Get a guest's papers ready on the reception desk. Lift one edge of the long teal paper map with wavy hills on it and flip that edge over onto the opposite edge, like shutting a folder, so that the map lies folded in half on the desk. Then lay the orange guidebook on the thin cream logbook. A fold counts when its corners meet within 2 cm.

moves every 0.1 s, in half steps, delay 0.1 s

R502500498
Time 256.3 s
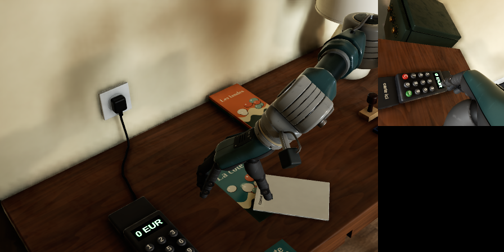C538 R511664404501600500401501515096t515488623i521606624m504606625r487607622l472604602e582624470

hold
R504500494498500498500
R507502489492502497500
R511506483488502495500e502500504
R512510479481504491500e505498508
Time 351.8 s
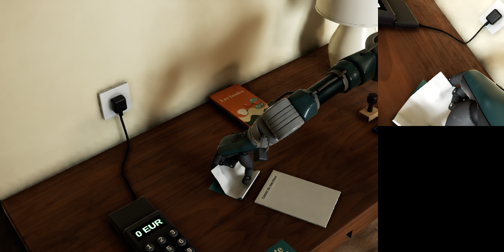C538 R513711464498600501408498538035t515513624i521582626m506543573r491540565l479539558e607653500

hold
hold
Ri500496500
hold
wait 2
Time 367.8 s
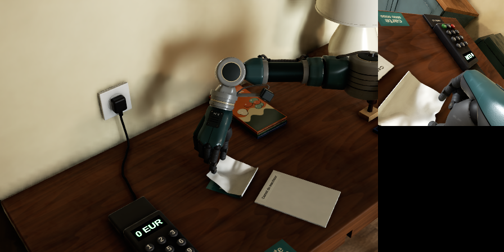C538 R505703468500600500455500411023t515521625i515574625m506544574r490540566l478539560e595658488

R502504498t500497500i500503500
R502510498t500493500i500507500
R502514498
R504516498
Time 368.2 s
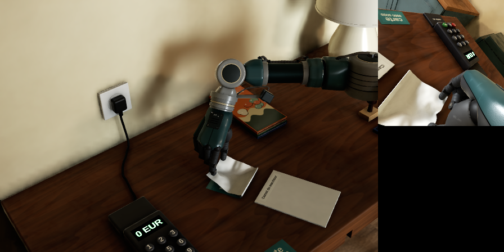C538 R505704468500600500455500411029t515517625i515578625m506544574r490540566l478539560e595658488

R504516498
R504516498
R502514498
R502514498
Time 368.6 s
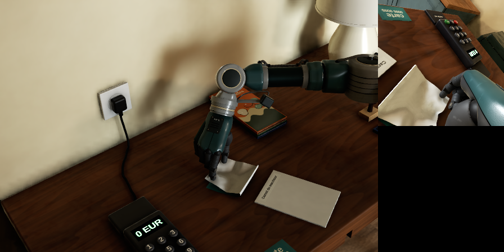C538 R505708468500600500455500411033t514514625i515580625m506544574r490540566l478539560e595660488

R502512498
R504510498
R504506498
hold
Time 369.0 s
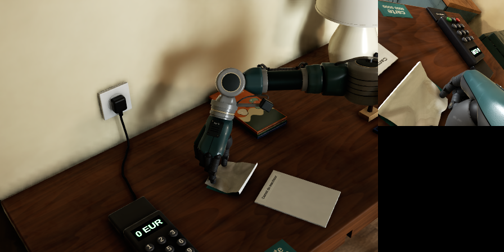C538 R505710468500600500455500411033t514514625i515580625m506544574r490540566l478539560e595661488

hold
hold
Rt500497500i502501500
Ri506502500
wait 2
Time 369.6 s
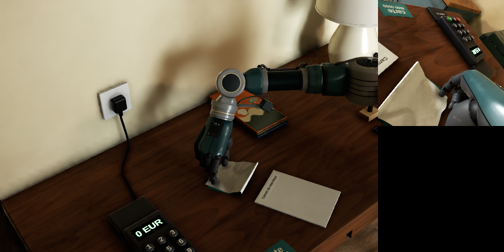C538 R505711468500600500455500411036t514511625i519582625m506544574r490540566l478539560e595661488

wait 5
R502500498
R502506498e494498494
R502510496
R502512498
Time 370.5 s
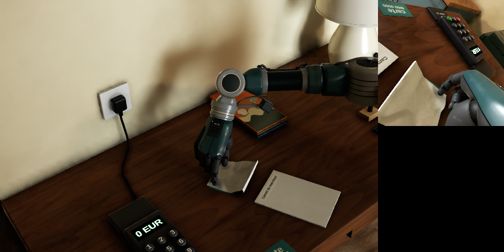C538 R505711468500600500455500411037t514511625i521582625m506544574r490540566l478539560e595661488

R504498498
hold
hold
hold
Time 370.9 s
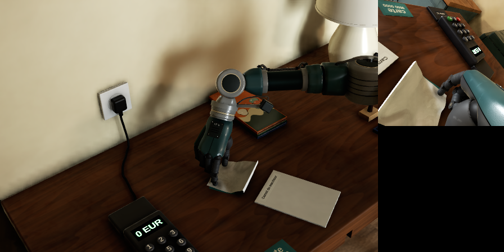C538 R505711468500600500455500411037t514511625i521582625m506544574r490540566l478539560e595661488

hold
hold
R502502498
R502504498
hold
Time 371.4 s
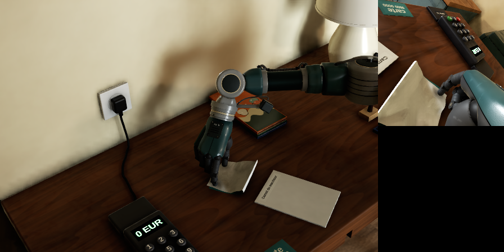C538 R505711468500600500454500411037t514511625i521582625m506544574r490540566l478539560e595661488

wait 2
Rt499495500i500506500
Rt499491500i500509500
hold
Ri500507500
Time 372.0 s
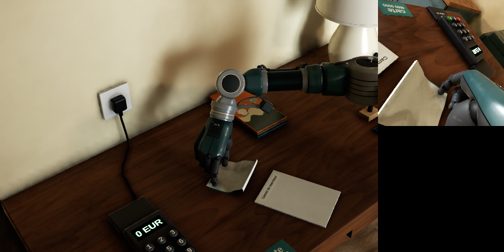C538 R505711468500600500455500411040t514509625i521585625m506544574r490540566l478539560e595661488

R504504498
Ri500507500
Ri500509499
Ri500510499
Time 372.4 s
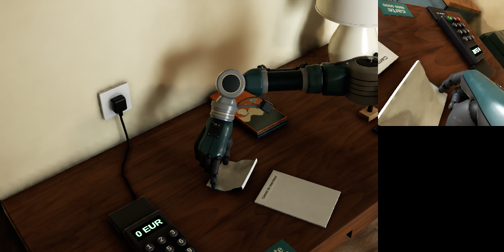C538 R505711468500600500454500411048t513504625i521589626m506544574r490540566l478539560e595661488

Ri500511498
Ri500499500
Ri500494501
hold
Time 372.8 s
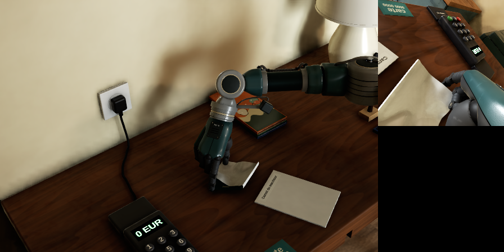C538 R505711468500600500455500411054t513502625i521598625m506544574r490540566l478539560e595661488

hold
R502494498i500496500
R504484498i500494500
R506466496
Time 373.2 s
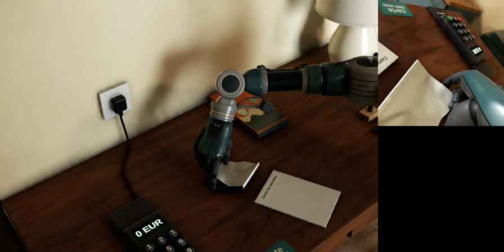C538 R505710468500600500455500411050t513502625i521591625m506544574r490540566l478539560e595661488

R509452491i500499500
R517452487i500502500
R523458484i500503500
R525468484
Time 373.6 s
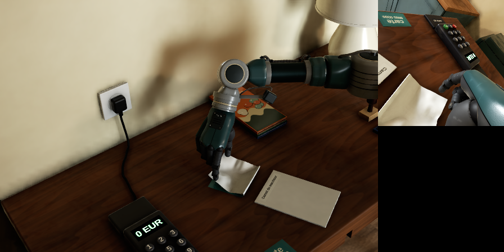C538 R508702466500600500455500411050t514502625i521591625m506544574r490540566l478539560e598658491

R521474486
R513486489
hold
R502498496
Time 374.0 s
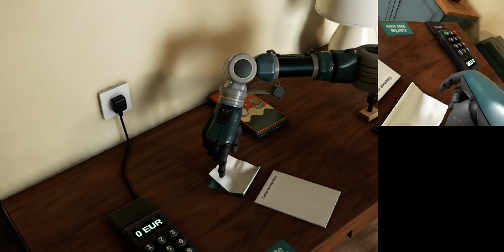C538 R510699464500600500454500411051t514502625i521592625m506544574r490540566l478539560e600656493

Rt500501500i500498500
Rt502513500i500487500
hold
hold
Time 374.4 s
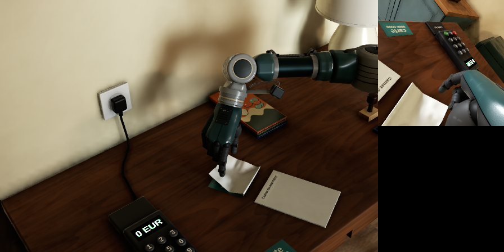C538 R510699464500600500455500411041t514508625i521585625m506544574r490540566l478539560e600656493

hold
hold
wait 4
R498502504500504500500
R493506509500508500500
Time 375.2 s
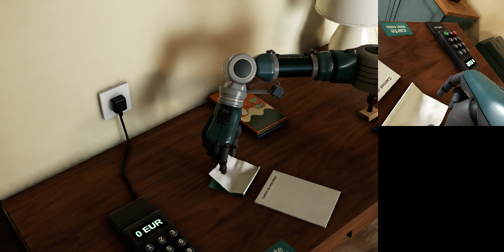C538 R510699465500600500454500411031t515515625i521579625m506544574r490540566l478539560e600657493

R489512515500512500500
R487514515500512500500
R489516515500512500500
R491520513500510502500
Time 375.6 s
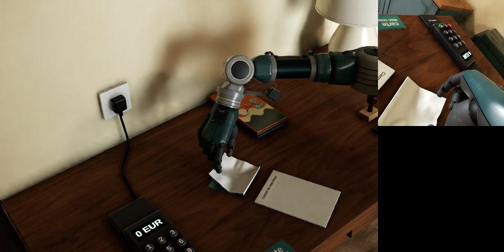C538 R507702468500600500447500415031t515515625i521579625m506544574r490540566l478539560e599658493

R495524508502506502500
R496526504
R498524498500502500500
R500522498
